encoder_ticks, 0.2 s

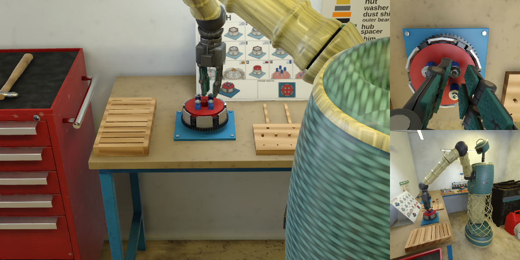R joints 120 9 -54 100 59 -49 1, 569 -708 129, 1 0 -100, -100 -2 -1, 22. Torso joints 725. Base. Camera 103 688 895, 30 -80 -53, -94 -34 -3
3419,2155,1437,3188,2723,1489,2058,22,725,0,0,2048

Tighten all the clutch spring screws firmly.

3435,2161,1454,3196,2702,1508,1973,12,725,0,0,2048
